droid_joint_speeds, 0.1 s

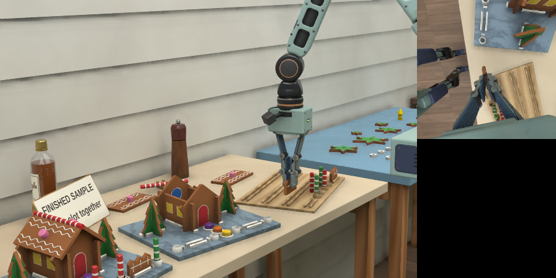R joints 6 34 15 126 -22 23 -72, 410 44 96, 0 0 -100, 99 14 0, 7. Torso joints 450. Base. Camera -417 1389 549, 61 -76 -22, -78 -62 -3

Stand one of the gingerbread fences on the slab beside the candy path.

[-0.59, 0.14, -0.03, -0.33, 0.17, 0.21, 0.65, 0.96, 0.000, 0.000, 0.000, 0.00]
